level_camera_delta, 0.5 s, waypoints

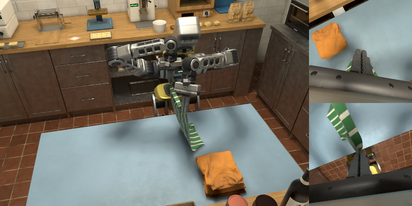R 67 779 1184, 1 100 -4, -100 1 0, 3. L 119 783 943, -14 88 -46, -88 10 46, 2. Base. Camera 1932, -2 62 79, 100 2 0

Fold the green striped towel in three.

R489436498496500500502 L489437499491500498501
